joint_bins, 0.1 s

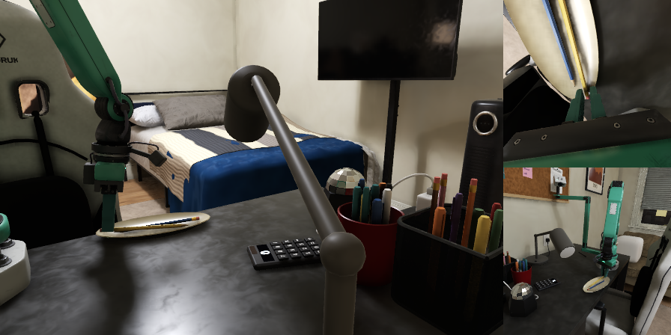R joints -16 11 145 35 28, 214 60 35, -17 -5 -98, -21 -97 8, 13. Camera 133 -602 300, 50 83 -25, 85 -52 -2

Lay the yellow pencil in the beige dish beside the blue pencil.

128 128 128 128 128 29
